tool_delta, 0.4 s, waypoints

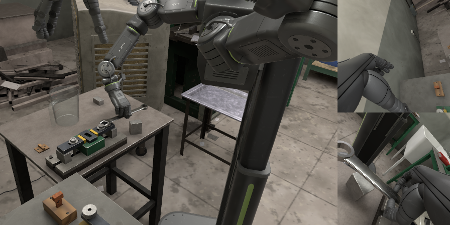R -133 677 1043, 0 100 -1, 70 -1 -72, 6, tips 15 26 90, 15 51 91, 5 37 53, -8 35 47, -18 35 43. L -146 168 507, 0 100 0, 99 0 -16, 81, tips 13 10 103, 18 -89 104, 3 -90 105, -11 -90 102, -24 -88 86. Base. Camera 1548, 4 52 85, 100 -8 0

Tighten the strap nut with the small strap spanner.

R498512500500500512494t503522487i504481488m500500500r500500500l500500500 L500500500 B500500500
